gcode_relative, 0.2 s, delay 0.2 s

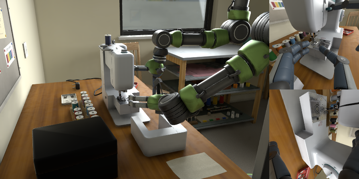R 550 -203 110, 71 10 -70, 70 9 71, 126, tips 0 -103 127, 12 102 129, -12 102 129. L 583 -62 108, 60 -78 -17, -80 -58 -17, 25, tips 0 22 145, 12 -21 146, -12 -21 146. Base. Camera 721 726 433, -16 -93 -34, -99 17 0

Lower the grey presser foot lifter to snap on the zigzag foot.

T1 G91 G1 X0.7 Y0.1 Z-5.2
T2 G91 G1 X0.3 Y0.0 Z-0.2 A0.0 B0.0 C0.0 S25.7
